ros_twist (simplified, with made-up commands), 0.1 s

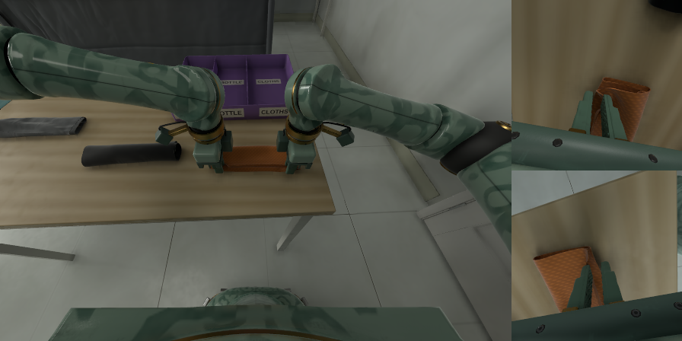R 475 -90 25, 1 2 -100, -100 1 -1, 14. L 478 95 25, 2 0 -100, 100 0 2, 14. Base. Head 0 57. Camera 220 0 401, 54 0 -84, 0 -100 0

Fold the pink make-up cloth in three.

right_twist: {linear: {x: -0.060, y: 0.002, z: 0.020}, angular: {x: 0.00, y: 0.00, z: 0.00}}
right_gripper: {position: 0.014}
left_twist: {linear: {x: -0.060, y: 0.003, z: 0.021}, angular: {x: 0.00, y: 0.05, z: 0.00}}
left_gripper: {position: 0.017}
cmd_vel: {linear: {x: 0.000, y: 0.000}, angular: {z: 0.00}}
head: {pan: 0.00, tilt: 0.00}
